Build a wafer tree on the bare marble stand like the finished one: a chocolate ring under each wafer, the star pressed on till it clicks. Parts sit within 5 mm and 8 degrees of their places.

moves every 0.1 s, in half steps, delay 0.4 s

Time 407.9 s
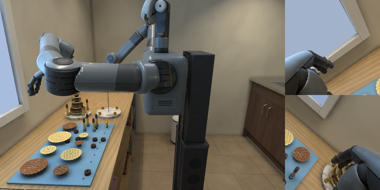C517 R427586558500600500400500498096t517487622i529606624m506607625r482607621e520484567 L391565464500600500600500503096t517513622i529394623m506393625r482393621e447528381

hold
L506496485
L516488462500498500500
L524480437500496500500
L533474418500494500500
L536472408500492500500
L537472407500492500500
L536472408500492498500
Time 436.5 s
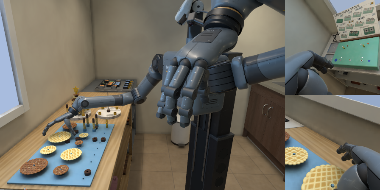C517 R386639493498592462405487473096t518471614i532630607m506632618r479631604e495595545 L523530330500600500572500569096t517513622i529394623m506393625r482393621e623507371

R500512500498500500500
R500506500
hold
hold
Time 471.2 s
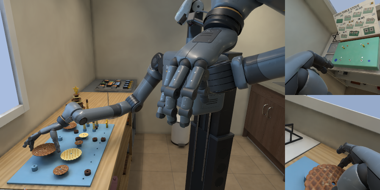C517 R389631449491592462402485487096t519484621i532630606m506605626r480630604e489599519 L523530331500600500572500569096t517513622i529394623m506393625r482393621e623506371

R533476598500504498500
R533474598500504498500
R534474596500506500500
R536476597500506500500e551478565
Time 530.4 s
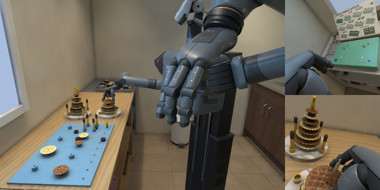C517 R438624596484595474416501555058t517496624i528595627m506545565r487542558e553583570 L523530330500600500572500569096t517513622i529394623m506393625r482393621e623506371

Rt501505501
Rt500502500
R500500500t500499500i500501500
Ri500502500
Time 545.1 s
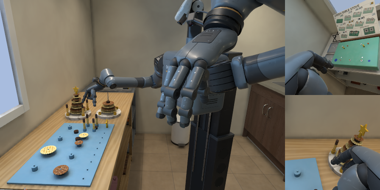C517 R414609538482595473424504565067t517490623i529602625m506544575r487540566e520579575 L523530330500600500572500569096t517513622i529394623m506393625r482393621e623506371

R459530411
R461530411500496502500
R461530409500494502500
R461530409500494500500
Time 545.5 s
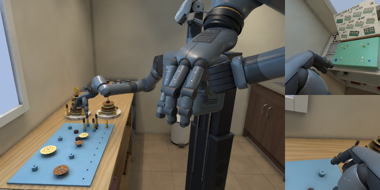C517 R407615520483595473421503561067t517490623i529602625m506544575r487540566e509583569 L523530330500600500572500569096t517513622i529394623m506393625r482393621e623506371

R461530411500496500500
R461530411500496502500e452508434
R461530411e454504432
R463534413500498500500
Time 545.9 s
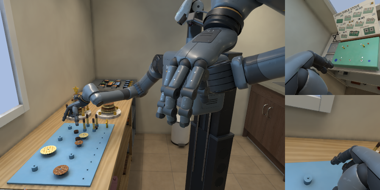C517 R398623497484595473419503558067t517490623i529602625m506544575r487540566e493590552 L523530330500600500572500569096t517513622i529394623m506393625r482393621e623506371

R464536418
R468534430
R479532452
R490524476
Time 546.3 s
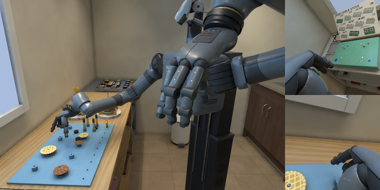C517 R389630477484595473417502556067t517490623i529602625m506544575r487540566e483591536 L523530330500600500572500569096t517513622i529394623m506393625r482393621e623507371

R497512491
hold
hold
hold
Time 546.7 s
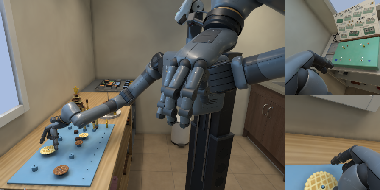C517 R384637464485595474417502556067t517490623i529602625m506544575r487540566e479591525 L523530330500600500572500569096t517513622i529394623m506393625r482393621e623507371

R502506502500498500500t500508501i499495500
R503512505t500513501i499489500
R503512505t500514501i499488500
R502510502t500507500
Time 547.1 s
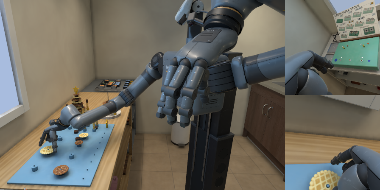C517 R384638463484595473417502556067t517490623i529602625m506544575r487540566e479591523 L523530330500600500572500569096t517513622i529394623m506393625r482393621e623507371

Rm500500499r500500499
Rt500504501i500497501m500500497r500500497
hold
Rt500507500i499494500m500500497r500500497
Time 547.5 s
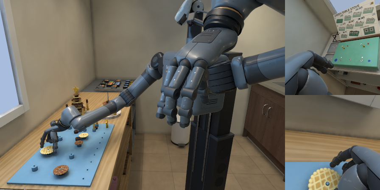C517 R384640464485595473416502555049t517502624i528591625m506544575r487540566e480591524 L523530330500600500572500569096t517513622i529394623m506393625r482393621e623507371

Rm500500497r500500497
Rm500500497
Rm500500497r500500497
Rm500500497r500500497
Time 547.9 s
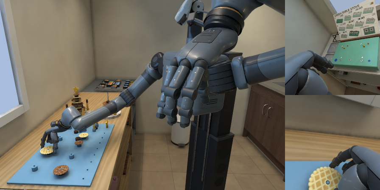C517 R384641464485595473416502555048t517503624i527589626m506544572r487541563e480591524 L523530330500600500572500569096t517513622i529394623m506393625r482393621e623507371

Rm500500497r500501498
hold
hold
R500498500m500500499r500501499
R500492500
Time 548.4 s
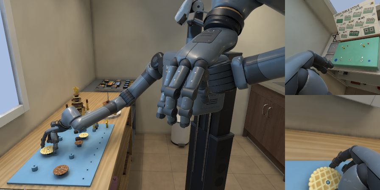C517 R384641464485595473416502555046t516504624i527589625m506544568r487541560e480591524 L523530330500600500572500569096t517513622i529394623m506393625r482393621e623507371

R500486502t501507500i500494500
R501480504
R509462520
R518448539e510494550
R529448563e522494570
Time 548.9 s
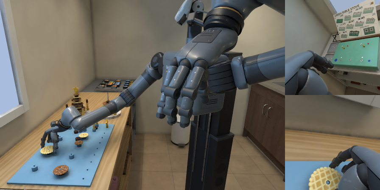C517 R384640464485595473417502555046t516504624i527588625m506544566r487542558e480591524 L523530330500600500572500569096t517513622i529394623m506393625r482393621e623507371

R536456580e534498578
R541466589500502500500e542496579
R543470592
R543474592500502500500
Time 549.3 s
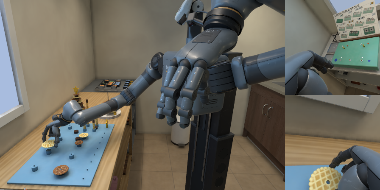C517 R386632468484595473417502555046t516504623i527589625m506544566r487542558e481591530 L523530330500600500572500569096t517513622i529394623m506393625r482393621e623507371

R543476592
R543478592500504498500
R543478592
R541478591500504500500e561472562
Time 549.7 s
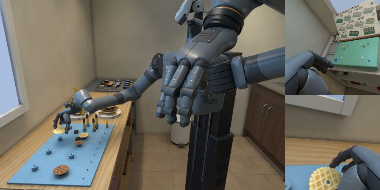C517 R394624487484595473417502556046t516504623i527588625m506544566r487542558e489590547 L523530331500600500572500569096t517513622i529394623m506393625r482393621e623506371

R541476589500504500500
R543476592
R543476592500504500500
R543478592
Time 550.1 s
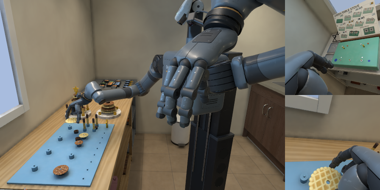C517 R404618510484595473418502558046t516504623i527588625m506544566r487542558e506584566 L523530330500600500572500569096t517513622i529394623m506393625r482393621e623507371

R543478592502504500500
R543478592502504498500e569472523
R541478589500504498500e568472517
R541476589500504500500e568478508
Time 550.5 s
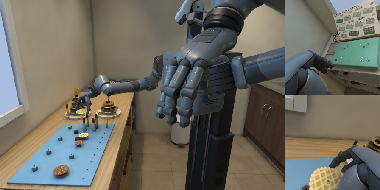C517 R413612531482595473420502560046t516504623i527588625m506544566r487542558e522579576 L523530330500600500572500569096t517513622i529394623m506393625r482393621e623507371

R543476592502504500500e566480504
R543478592502504500500e561480501
R543478592e557480499
R543478592500504500500e551480498
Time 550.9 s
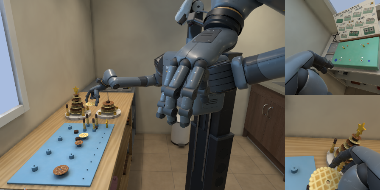C517 R421608549482595474422503562046t516504623i527588625m506544566r487542558e534574579 L523530330500600500572500569096t517513622i529394623m506393625r482393621e623506371

R541478591
R542478594500504498500e536500489
R542480594e527514484
R541488591502502500500e519522481
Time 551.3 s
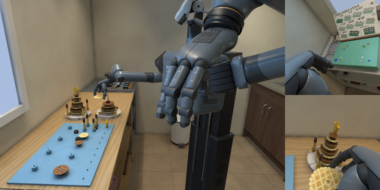C517 R431602572481595474423502564046t516504623i527588625m506544566r487542558e551569580 L523530330500600500572500569096t517513622i529394623m506393625r482393621e623506371

R539496585e511524481
R531508563e508514487
R518518539
R507514519
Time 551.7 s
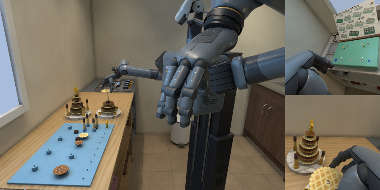C517 R440598593481595475425502566046t516504623i527588625m506544566r487542558e557571577 L523530330500600500572500569096t517513622i529394623m506393625r482393621e623507371

hold
hold
hold
hold
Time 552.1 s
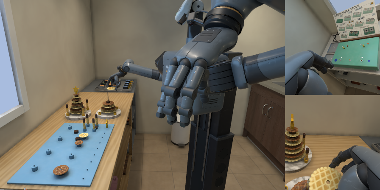C517 R445599605481595475425502566046t516504623i527588625m506544566r487542558e558572575 L523530331500600500572500569096t517513622i529394623m506393625r482393621e623506371

R492500489
R482500475
R475500466
R471500463
